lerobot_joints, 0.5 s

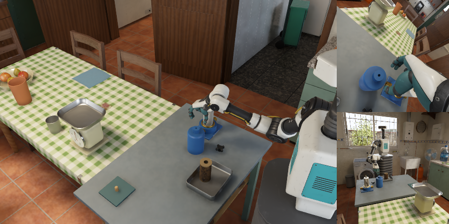R joints 16 32 95 23 -75 16, 516 -434 202, 0 0 -100, 97 -23 0, 62, tips 15 9 124, 24 85 125, 6 85 125, -10 41 66, -22 39 60. Torso joints 452. Base. Camera 170 765 1258, 31 -71 -63, -93 -37 -3
{"j1.pos": 16.3, "j2.pos": 32.2, "j3.pos": 95.3, "j4.pos": 22.8, "j5.pos": -75.0, "j6.pos": 15.9, "grip.pos": 64, "thumb_x.pos": 15.2, "thumb_y.pos": 8.7, "thumb_z.pos": 124.2, "index_x.pos": 23.6, "index_y.pos": 85.4, "index_z.pos": 125.4, "middle_x.pos": 6.4, "middle_y.pos": 85.2, "middle_z.pos": 125.2, "ring_x.pos": -10.0, "ring_y.pos": 40.5, "ring_z.pos": 66.4, "little_x.pos": -21.6, "little_y.pos": 39.2, "little_z.pos": 60.0, "t1.pos": 452.2, "forward.pos": 0.0, "left.pos": 0.0, "turn_left.pos": 0.0}

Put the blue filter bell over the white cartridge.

{"j1.pos": 16.3, "j2.pos": 26.7, "j3.pos": 95.8, "j4.pos": 17.5, "j5.pos": -75.7, "j6.pos": 15.5, "grip.pos": 64, "thumb_x.pos": 15.4, "thumb_y.pos": 8.7, "thumb_z.pos": 124.2, "index_x.pos": 23.6, "index_y.pos": 85.1, "index_z.pos": 125.4, "middle_x.pos": 6.4, "middle_y.pos": 85.1, "middle_z.pos": 125.2, "ring_x.pos": -10.3, "ring_y.pos": 40.5, "ring_z.pos": 66.2, "little_x.pos": -21.6, "little_y.pos": 39.3, "little_z.pos": 59.7, "t1.pos": 452.2, "forward.pos": 0.0, "left.pos": 0.0, "turn_left.pos": 0.0}
